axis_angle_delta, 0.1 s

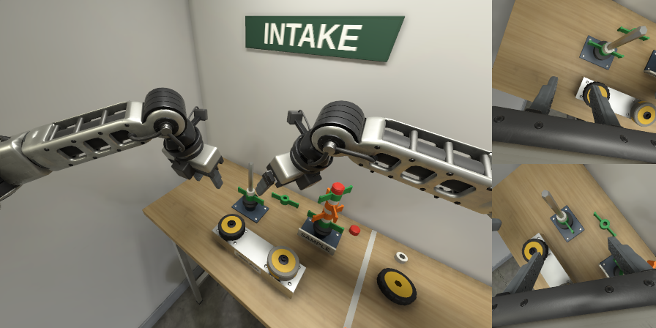R 469 50 1030, 34 35 -88, 72 -70 0, 100. L 436 221 1022, 34 -7 -94, -18 -98 0, 50. Base. Camera 123 26 1340, 76 24 -61, 30 -95 0

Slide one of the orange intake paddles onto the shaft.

right position: -1.9 -4.0 3.4; rotation: -0.05 0.01 -1.00 7.0; gripper: 11.0
base: 0.0 0.0 0.0
